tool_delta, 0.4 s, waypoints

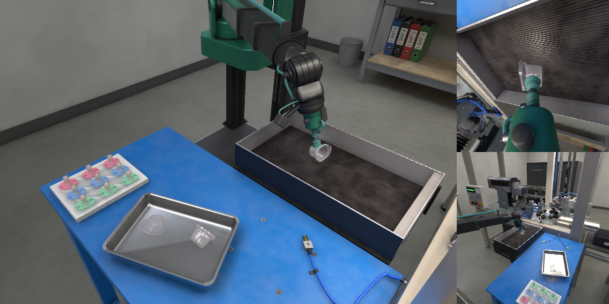R 225 464 629, 28 93 -24, -66 36 65, 0. Camera 565, 0 61 79, 100 -1 0

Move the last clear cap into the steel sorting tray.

R653533474
